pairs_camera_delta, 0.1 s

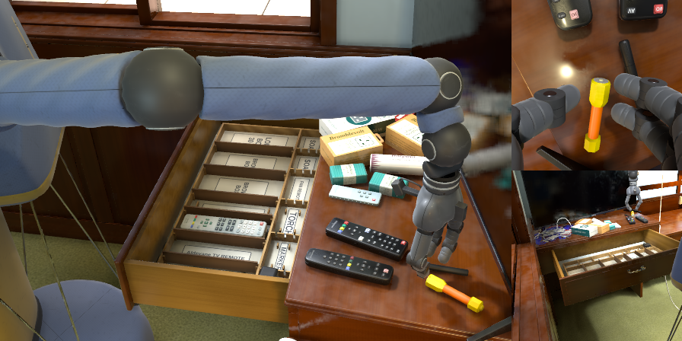R 322 163 1238, 6 79 61, 63 -51 59, 30, tips 0 -27 177, 15 25 179, -15 26 178. Base. Camera 1823, -7 -79 -61

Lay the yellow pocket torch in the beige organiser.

position x=+41 y=+17 z=-28 rotation rx=-0.7 ry=+2.0 rz=+0.8 thumb thumb_x=+0 thumb_y=+1 thumb_z=-1 index index_x=+0 index_y=+0 index_z=+0 middle middle_x=+0 middle_y=+0 middle_z=+0 | base forward=+0 left=+0 turn_left=+0.0
